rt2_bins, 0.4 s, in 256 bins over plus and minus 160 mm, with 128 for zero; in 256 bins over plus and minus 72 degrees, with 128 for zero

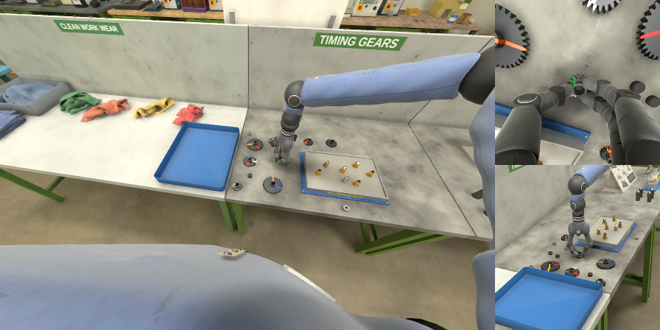R 690 51 24, 0 0 -100, 86 51 0, 15, tips 0 -19 176, 15 19 177, -15 19 177. Base. Camera 126 23 707, 54 21 -81, 35 -93 0

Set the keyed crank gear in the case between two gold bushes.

0 125 97 154 128 128 137 254 128 128 128 128 127 128 128 128 128 128 128 128
